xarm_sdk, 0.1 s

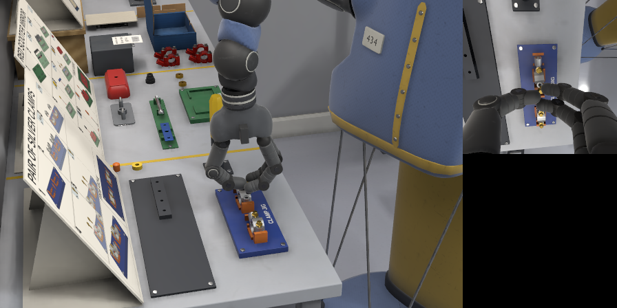R 556 25 67, -6 2 -100, -86 50 6, 0, tips 0 -10 159, 15 11 160, -15 5 160. Base. Camera 1288 977 813, -52 -70 -49, -80 60 -2
arm.set_servo_cartesian([556.2, 25.3, 67.1, 176.3, -0.8, -120.2])
arm.set_gripper_position(0)
arm.move_thumb(0.0, -10.1, 158.5)
arm.move_index(15.2, 11.4, 159.6)
arm.move_middle(-15.2, 4.7, 160.3)
base.move(0.0, 0.0, 0.0)

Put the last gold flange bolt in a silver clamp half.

arm.set_servo_cartesian([556.8, 26.3, 65.9, 176.9, -0.8, -119.7])
arm.set_gripper_position(2)
arm.move_thumb(0.0, -9.2, 157.5)
arm.move_index(15.2, 9.9, 159.2)
arm.move_middle(-15.2, 3.7, 159.7)
